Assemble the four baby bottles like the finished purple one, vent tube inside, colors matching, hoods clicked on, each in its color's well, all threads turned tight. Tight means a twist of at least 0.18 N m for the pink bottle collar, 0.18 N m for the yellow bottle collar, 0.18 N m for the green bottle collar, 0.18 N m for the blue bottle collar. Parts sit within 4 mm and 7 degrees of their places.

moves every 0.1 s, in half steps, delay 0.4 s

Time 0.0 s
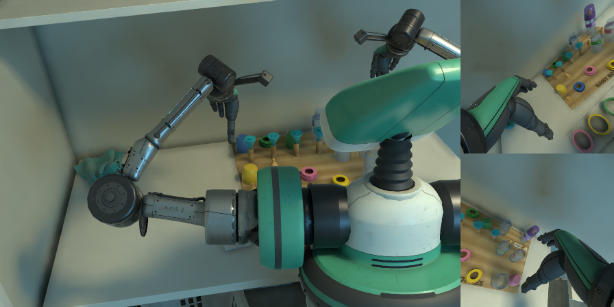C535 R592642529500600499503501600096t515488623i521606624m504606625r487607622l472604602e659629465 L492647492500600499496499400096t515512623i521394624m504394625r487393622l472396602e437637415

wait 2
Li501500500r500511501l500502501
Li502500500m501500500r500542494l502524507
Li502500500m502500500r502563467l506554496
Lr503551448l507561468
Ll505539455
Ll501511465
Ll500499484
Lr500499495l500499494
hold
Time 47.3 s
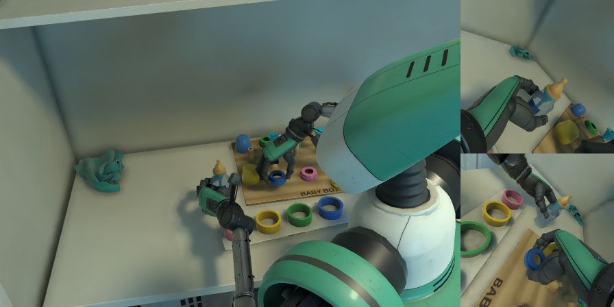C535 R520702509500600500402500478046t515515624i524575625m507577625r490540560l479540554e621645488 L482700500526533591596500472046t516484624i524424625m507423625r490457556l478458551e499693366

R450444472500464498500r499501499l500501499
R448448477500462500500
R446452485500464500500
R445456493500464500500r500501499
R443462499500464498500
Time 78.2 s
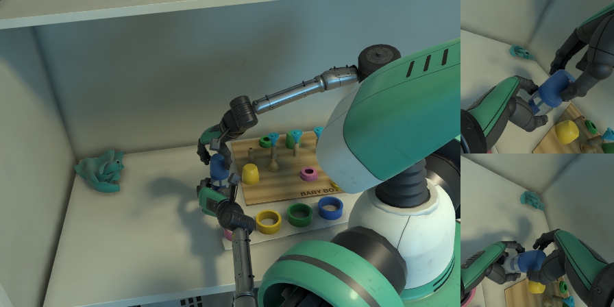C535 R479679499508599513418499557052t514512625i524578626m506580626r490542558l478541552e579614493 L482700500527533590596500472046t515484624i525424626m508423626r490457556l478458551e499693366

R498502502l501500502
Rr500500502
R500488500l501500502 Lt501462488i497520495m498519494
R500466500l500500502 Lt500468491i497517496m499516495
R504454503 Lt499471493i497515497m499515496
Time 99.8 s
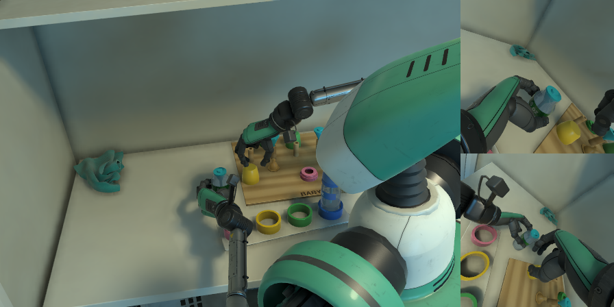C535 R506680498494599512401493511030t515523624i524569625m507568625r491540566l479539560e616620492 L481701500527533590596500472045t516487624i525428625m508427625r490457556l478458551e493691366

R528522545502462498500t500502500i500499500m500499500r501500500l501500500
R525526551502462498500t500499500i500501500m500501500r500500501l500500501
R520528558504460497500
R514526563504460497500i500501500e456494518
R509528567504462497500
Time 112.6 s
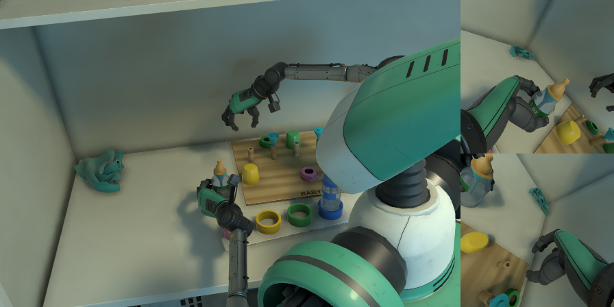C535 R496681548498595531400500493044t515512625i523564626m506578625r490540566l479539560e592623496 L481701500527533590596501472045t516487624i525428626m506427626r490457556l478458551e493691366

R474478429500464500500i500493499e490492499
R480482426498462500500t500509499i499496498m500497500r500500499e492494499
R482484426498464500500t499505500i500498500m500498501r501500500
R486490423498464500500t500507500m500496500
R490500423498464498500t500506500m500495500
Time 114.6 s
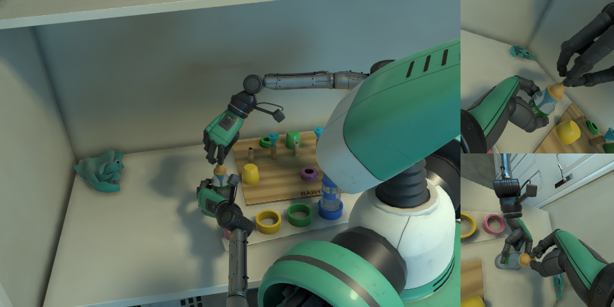C535 R482676498475595519439500421004t515536624i524550625m506558625r490540566l479539559e587625496 L481701500527533590596500472045t516487624i525428625m506427626r490457556l478458551e493691366

R483484557500520500500t500482500i500519500m500517500
R481496581500528500500t500482500i500518500m500517500 Li496523493
R482508593500534500500t500483500i500518500m500517500
R487516597500536500500t500486500i500514500m500513500
R494522594502536500500e475502497
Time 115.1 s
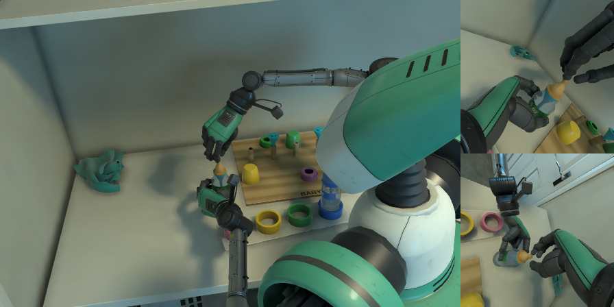C535 R480673501476595520436500423018t515530624i524562626m507564625r490540566l479539559e586623495 L481701500527533590596500472045t516487624i525428625m506427626r490457556l478458551e493691366

R502526591502536500500e481502496
R509528586502538500500e490506497
R519532582500538500500e496510499
R526534577500536502500e500510502
R532534576502536502500
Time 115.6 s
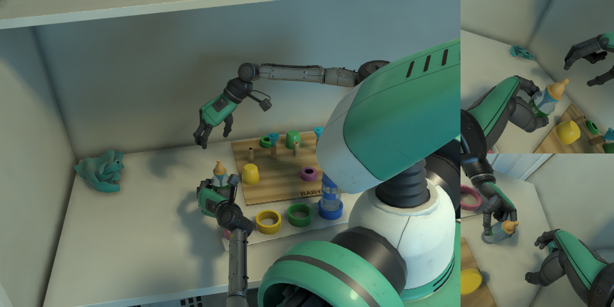C535 R477675524483595525417500445066t515506625i524587625m507587625r490540566l479539559e579624494 L481701500527533590596500472045t516487624i524428625m506427626r490457556l478458551e493691366

R542538571502536500500
R549538566500536500500
R557538563500536500500
R564540560500536500500
R572542553502536500500e533500508
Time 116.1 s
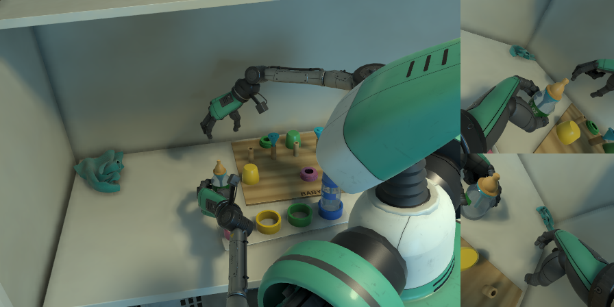C535 R483683546492595530403500476068t515505624i524588625m507588625r490540566l479539559e578626494 L481701500527533590596500472045t516487624i524428625m506427626r490457556l478458551e493691366

R577542550502536500500e537496505
R576540544500532500500e537500503
R571540537500528500500e533502502
R556534525500520500500
R536524515500514500500
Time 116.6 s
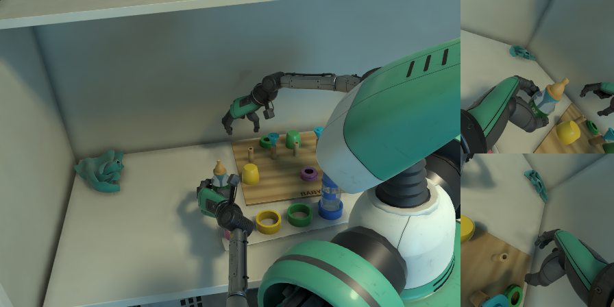C535 R499694562503595531400500509068t515505624i524588625m507588625r490540566l479539559e585629495 L481701500527533590596500472045t516487624i524428625m506427626r490457556l478458551e493691366

R517516506
R502506502
hold
hold
hold
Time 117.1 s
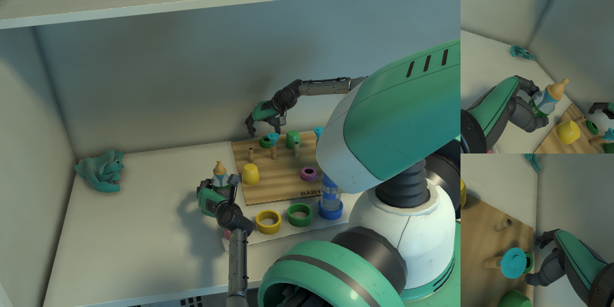C535 R516703571510595529405500532068t515505624i524588625m507588625r490540566l479539559e592629496 L481701500527533590596500472045t516487624i524428625m506427626r490457556l478458551e493691366

R500510500
R502520500
R502528500
R500530500t500503500i500497500m500497500
R498528502t500505500i500495500m500495500
R500524502t500505500i500495500m500495500
R500516500t500505500i500495500m500495500
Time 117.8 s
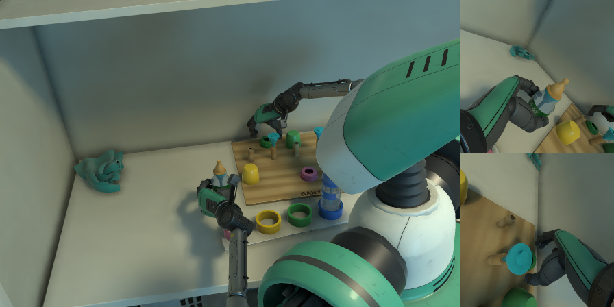C535 R517706571510595529405500533068t515505624i524588625m507588625r490540566l479539559e593630496 L481701500527533590596500472045t516487624i524428625m506427626r490457556l478458551e493691366

Rt500504500i500495500m500495500
Rt500504500i500495500m500495500 Lt499454485i497523492m500523492
R500504502500500498500t500504500m500495500
Rt500504500i500495500m500495500
Rt500499500m500499500
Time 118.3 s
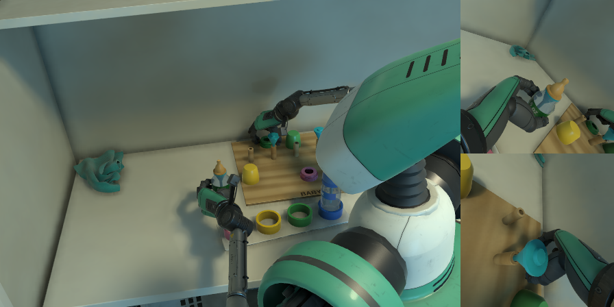C535 R517711570510595529405500533058t515510624i523583625m507582625r490540566l479539559e591633496 L481701500527533590596500472045t516487624i524428625m506427626r490457556l478458551e493691366

Ri500495500
hold
Ri501495500
hold
R502502500i500495500
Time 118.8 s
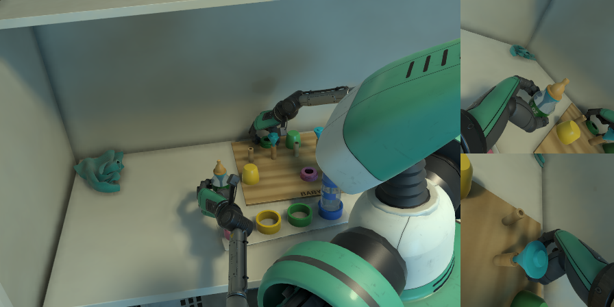C535 R517711570510595530405499533052t515513625i523581625m506577626r490540566l479539559e591633496 L481701500527533590596500472045t516487624i525428625m508427626r490457556l478458551e493691366

R502484498i500495500
R496460497500496498500i500494500
R480436485500488500500i500494500
R464424471500480500500i500494500e510466501
R450424458500472500500t500505499i500498499m500498499e502466500
R445430449500468498500t501513499i499497499m500494499r500501498l500501498
R444440443498464498500t501520498i499494498m500492498r500500497l500500497
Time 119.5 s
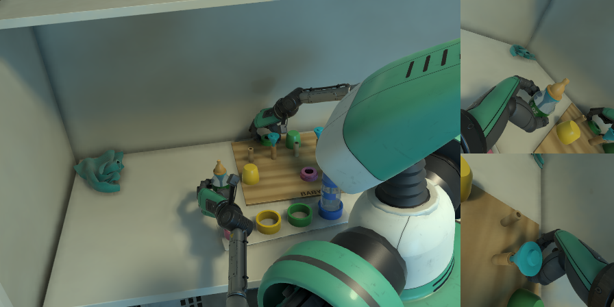C535 R517707570510595530405500532049t515512625i524575626m506577626r490540566l479539559e592631496 L481701500527533590596500472045t516487624i525428625m508427626r490457556l478458551e493691366

R446448443498464500500i499491498m500493498r500500497l501500497 Lt500454484m498522492
R450452440498464500500t501518497i499488498m499492498r500500497l501500497
R453456438500464500500i499487498r500500497
R455460435500464500500r500500497l500500498
R459464435498464500500r500500497l500500498e490488497
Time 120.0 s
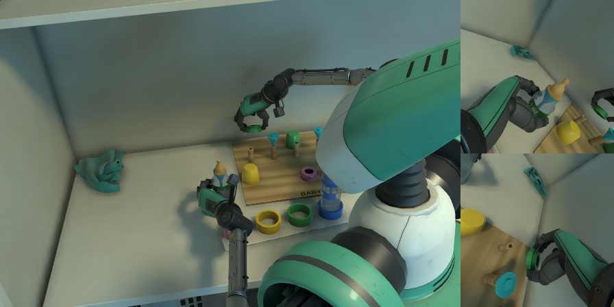C535 R504689558503595531400501506044t515515624i524574625m507574625r490540564l479539558e593624496 L481701500527533590596500472045t516487624i525428625m508427626r490457556l478458551e493691366

R463468432498464500500e490486497
R469472432500464500500t502518497r500501497l500501498
R470474429500464500500
R474476429498464498500
R478480426498464498500r500501499l500501499
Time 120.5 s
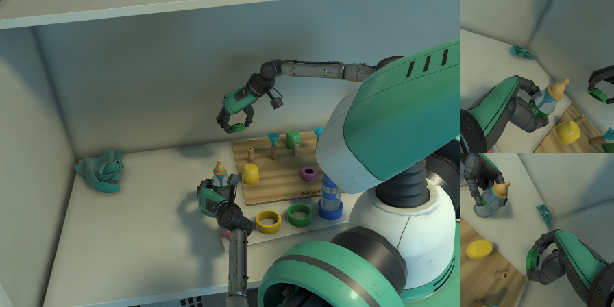C535 R492677541492595530404500473043t515515624i524573626m506573625r490540560l479539554e591622496 L481701500527533590596500472045t516487624i525428625m508427625r490457556l478458551e493691366

R482484426500464500500
R486492423500464500500e492494499
R490500423498464498500m501493498r499501499l500501499
R492512426498466500500 Lt501454485
R496526436498472500500
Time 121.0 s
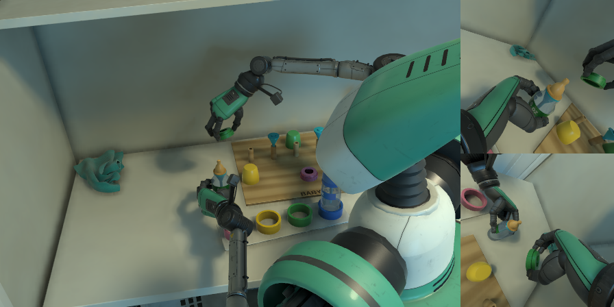C535 R484670521482595526418501443043t515515624i524573626m506573625r490541557l478540552e588621495 L481701500527533590596500472045t516487624i525428625m508427625r490457556l478458551e493691366

R496534458500482500500
R497536480500490500500
R499524494
hold
hold
